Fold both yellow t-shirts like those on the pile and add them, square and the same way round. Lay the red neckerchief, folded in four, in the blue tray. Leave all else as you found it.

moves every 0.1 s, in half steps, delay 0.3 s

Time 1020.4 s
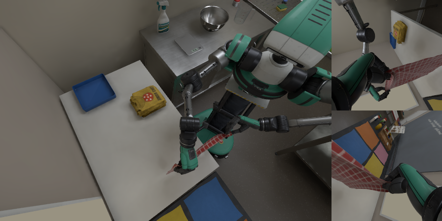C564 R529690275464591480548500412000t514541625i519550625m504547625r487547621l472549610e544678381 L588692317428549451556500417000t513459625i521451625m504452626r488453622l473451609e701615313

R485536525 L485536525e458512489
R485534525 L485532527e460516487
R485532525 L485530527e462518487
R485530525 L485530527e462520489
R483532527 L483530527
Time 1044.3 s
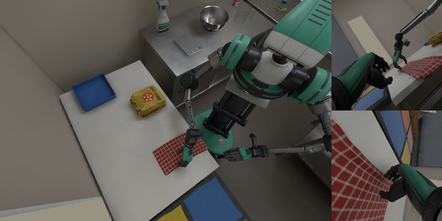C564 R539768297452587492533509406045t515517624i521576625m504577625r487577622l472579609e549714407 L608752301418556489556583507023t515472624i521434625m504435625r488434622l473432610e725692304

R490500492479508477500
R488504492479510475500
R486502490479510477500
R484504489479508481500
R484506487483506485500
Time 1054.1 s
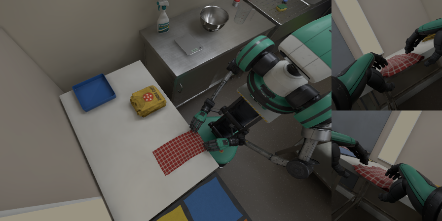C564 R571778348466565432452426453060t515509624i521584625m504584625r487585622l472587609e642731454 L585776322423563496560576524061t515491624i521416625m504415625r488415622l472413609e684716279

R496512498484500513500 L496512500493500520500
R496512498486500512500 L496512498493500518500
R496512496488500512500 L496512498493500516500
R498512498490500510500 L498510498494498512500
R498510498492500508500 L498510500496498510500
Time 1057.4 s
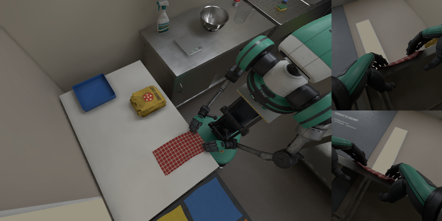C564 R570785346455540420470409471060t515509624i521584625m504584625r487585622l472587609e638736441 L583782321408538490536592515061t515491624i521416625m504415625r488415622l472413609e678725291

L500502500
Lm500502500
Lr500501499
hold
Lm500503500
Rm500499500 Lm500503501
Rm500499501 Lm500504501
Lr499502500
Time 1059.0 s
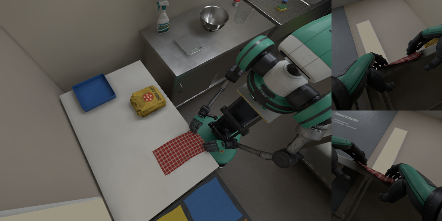C564 R571785347455539420471409472061t515509624i521584625m504586626r487586622l472587609e638736441 L584782321408537489536592514061t515491624i521415625m504415626r487415622l472413609e678725291

R504502502498500502500
Rm500496499 Lm500505499
R502502502 Lr500501499
hold
Rr501498500
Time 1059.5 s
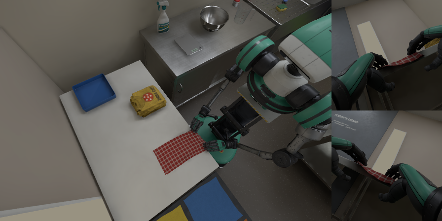C564 R572785347454538419472408473061t515509624i521584625m505586626r487586622l472587609e637736442 L585782322407536489535593514061t515491624i521416625m504415625r488415622l472413609e678726292

Rm500496500
Rm499495500
hold
Rr500498499
Lr500501501
hold
Rm500495499
hold
Rr499499501 L500504502
hold
Lr500501500
hold
R498502500 Lm500506499
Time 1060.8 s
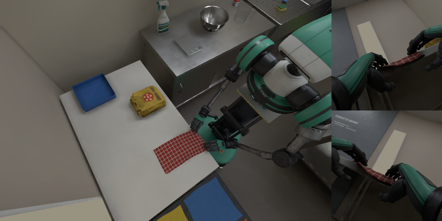C564 R572785347454537419472408473061t515509624i521584625m504585625r487585622l472587609e637736442 L585782322407536489534593514061t515491624i521416625m504415625r488415622l472413609e678726292

R494502498 L496502498 B498500499
R490502494 L490502494m500506500r500501499 B495500499
R484502491 L484502491 B491500500
R480502489r501498500 L482502489 B489500500
R480502489m501495500 L480502489 B488500500
R480502489 L480504489 B488500500
R482502489 L484504491 B490500500
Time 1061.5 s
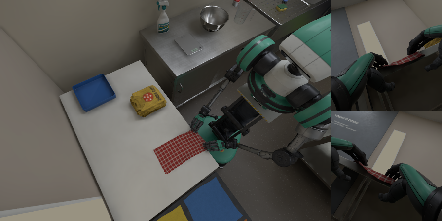C564 R572785347454537419472408473061t515509624i521584625m504585625r487585622l472587609e638736442 L584782322407536489534593514061t515491624i521416625m504415625r488415621l472413609e679725293

R490502492r500499499 L490504494 B493500500
R494502496 Lr500500501
Rm500495499
Rm499495499
Lm500507499
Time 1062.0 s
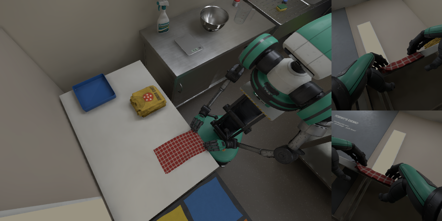C564 R573785348454537419472408473060t515509624i521584625m505584625r488584621l472587609e639737442 L585782322407536489534593514061t515491624i521416625m504415626r488415621l472413609e681725297

Rm499496500
Rr499500501 Lr500501500
hold
hold
R500500500500500500500 L500500500500500500500
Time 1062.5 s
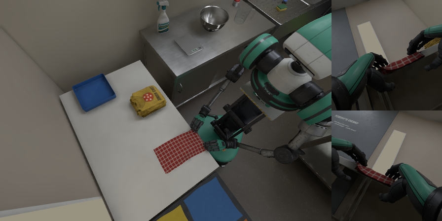C564 R573785348454537419472408473060t515509624i521584625m504584625r488584621l472587609e639737442 L585782322407536489534593514061t515491624i521416625m504415626r488415622l472413609e681725297

hold
Rr501500500 Lm500506499
L500502500
hold
hold
Lm500505499
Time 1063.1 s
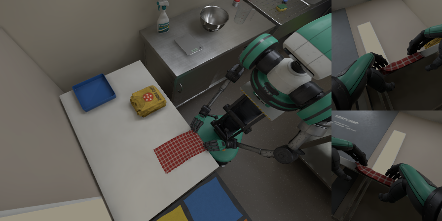C564 R573785348454537419472408473060t515509624i521584625m504584625r487585622l472587609e639737443 L585782322407535489534593514060t515491624i521416625m504416625r488415622l472413609e681725297

Rm501496499 Lm500504499
R498502498 L502504502
L504504502
Rm500497500 L504504504
R498502500502500498500 L504504504r500499500
Lm501504500
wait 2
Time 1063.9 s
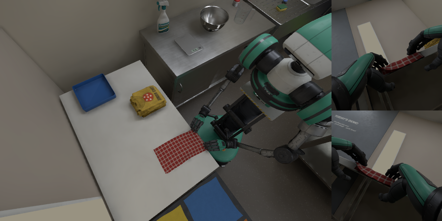C564 R572785348454537419472408473060t515509624i521584625m504584625r488585622l472587609e639737442 L585782322407535489534593514061t515491624i521416625m504416625r488415622l472413609e681725297

Rr499500500 Lr500501500
hold
R498500498500500500500t500504500i500496500m500499500r500496500l500495500 L500500502500500500500t500495500i500504500m500502500r500504500l500505500
R496492496498500500500t500505500i500495500r500495500l500494500 L500492502500500502500t500494500i500505500m499500500r500505500l500506500
R494484494t500505500i500495500m499500500l500495500 L500486500i500505500l500506500
R496484496t500504500i500495500m500501500r500495500l500494500 L498486498t500496500i500505500r500505500l500506500
R498490498t500504500i500495500r500495500l500494500 L498492498t500496500i500505500r500505500l500506500
R498492498t500504500i500495500r500495500l500495500 L498494500i500505500r500505500l500506500
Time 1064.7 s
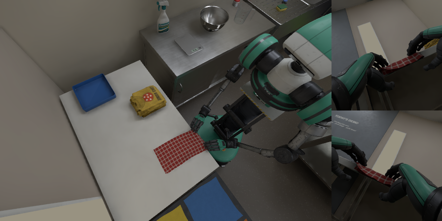C564 R572784347454537419472408474055t515513624i521580625m504584625r487582622l472581609e639737443 L585781323407535489533593514054t515487624i521420625m504416625r488418622l472418609e682725296

R498494498t500504500i500495500r500495500l500495500 L496492500t500496500i500505500r500506500l500506500
R498494498500500502500t500504500i500496500r500494500l500495500 L496492500i500505500r500506500l500506500
R498494498t500504500i500496500r500494500l500495500 L498494500t500496500i500505500r500506500l500505500
R498492498t500504500i500496500r500494500l500495500 L498494498t500497500i500505500r500506500l500505500
R498492498t500504500i500496500r500494500l500495500 L498492498t500496500i500505500r500506500l500505500
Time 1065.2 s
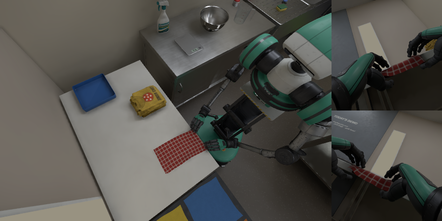C564 R571782346454537419472408474045t515519624i521573625m504585625r487574622l472573609e639737443 L585779322407535489533593514045t515481624i521427625m504415625r488426622l472428609e682724295

R500494500t500504500i500496500r500494500l500495500 L498492498t500496500i500505500r500506500l500505500
R500494500t500504500i500496500r500494500l500495500 L498494500t500496500i500505500r500506500l500505500
R498494498t500504500i500496500r500494500l500495500 L498494498t500496500i500505500r500506499l501505500
R498494498t500504500i500496500r500494500l500495500 L498494498t500496500i500505500r500506499l501505500
R498492498t500504500i500496500r500494500l501495500 L498494498t500496500i500505500r500506500l500505500
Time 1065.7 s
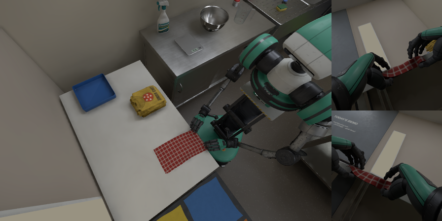C564 R571780346454537419473407474036t515525624i521566625m504585625r487564622l472565609e640737444 L584777322407535489533593514036t515476624i521436625m504415625r488436622l472436609e682724294

R500494498t500504500i500495500r500494499l501495500 L498494500t500496500i500505500r500505500l500504500
R500494498t500504500i500495500r500493499l500495500 L498494500t500496500i500505500r500506500l500505500
R500496498t500504500i500495500r500494500l500495500 L498494500t500496500i500506500r500506499l500505500
R498496498t500504500i500495500r501494500l500495500 L498496500t499496500i500506500r500506499l500505500
R498496500t500504500i500495500r501493499l500495500 L498496500t499496500i500506499r500506499l500504500
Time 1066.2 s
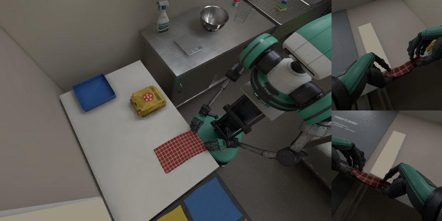C564 R570778346454537419473407474027t515530624i521559625m504585625r487556622l473557609e640737444 L584776322407535489533593514026t516470624i521443626m504415625r487443622l472444609e683723293

Rt499505500i500494500 Lt500496500i500506498r500506500
R500498498t499505499i500494499 Lt500495500
R500500498t500506499i500493498r500497499 L500500500t500495500r501503499
Rt500506499 Lt500494499
Lt500493499
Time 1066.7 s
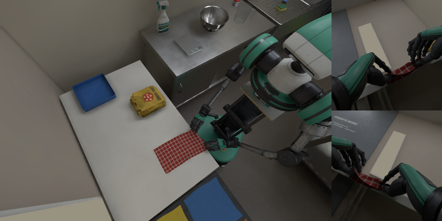C564 R570777345454536419473407474020t515534625i521554626m504585625r487551623l472550609e640737445 L583775322407535489533593514017t515465625i521451625m504415625r487449622l472450609e683723292

Rt500504499i500498499m500499500r501510499l499506501 Lt500492499i500503499
Rt501513496i499493498m500496500r501511499l500514500 Lt501495499i500501500m500501500r500490499l499494501
Rt502521492i499489496m500494500 Lt502487495i499507498m500504500r501489499l500486500
Rt503524490i498486494m500494499 Lt503479491i498512495m500507499r500492500
Ri498485493m500495499r500498499l501501500 Lt504476490i498515494m500507499l501493499
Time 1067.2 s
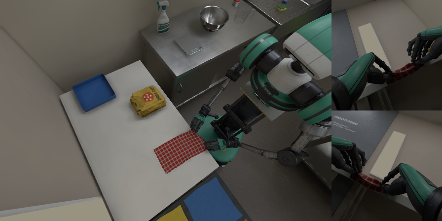C564 R570777345454537419473407473015t515537625i521551625m504584625r487555622l471553610e640737445 L583774322407535489533593514014t514461625i522449626m504415625r487449622l472450609e683723292

Rt505520491i498484493r500496499 Lr500502499
Rt505514495i499486495m499500500r500498499 Lt505479491i499516493r501503499l500501500
Rt504504499i496493497m500503500 Lt505479491m500502500r501503499
Rm500502500l500499500
Rt505499501i498494497
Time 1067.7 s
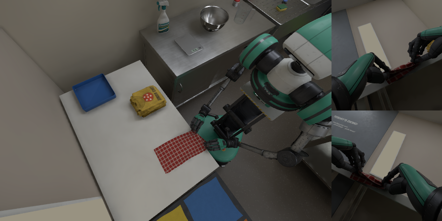C564 R570777345454537419473407474000t512551620i525546624m504577624r487558621l473562609e640737445 L583775322407535489533593514005t512455623i521448626m504423624r487441621l472437609e683723292

Rt506500501m500499500l500499500 Li500518493
Lr500501500l500501500
hold
R498500502t506502500i498492497m500499500
Rt506504499i498491496m500498500
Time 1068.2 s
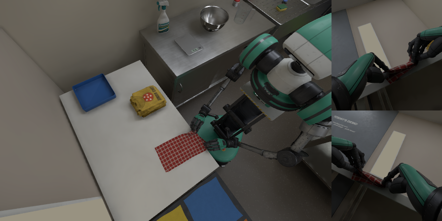C564 R570777345454536419473407474000t510553619i522547624m504579624r487558621l473561609e640737444 L583775322407535489533593514003t509454623i517447626m504425624r488443621l472438609e683723292

Rt507506497i498489495
Rt507509496i498488495m500497500r500499500l500499500
Rt507510496i497489495m500497500
L500500498
Rr500499500l500499500
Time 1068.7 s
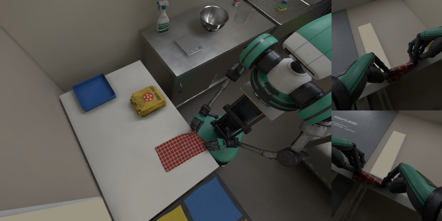C564 R570777345454536419473407474000t512555619i524545624m504576624r487558621l473560609e640737444 L583775322407535489533593514003t509454623i517447626m504425624r488444621l472439609e683723292

Rt504507497m500499500
hold
Rr500499500
Rt504508497
hold
Rm500499499r500499500
Rt505508496l500499500
Rm500499500
Rr500499500
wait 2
Rr500499500
hold
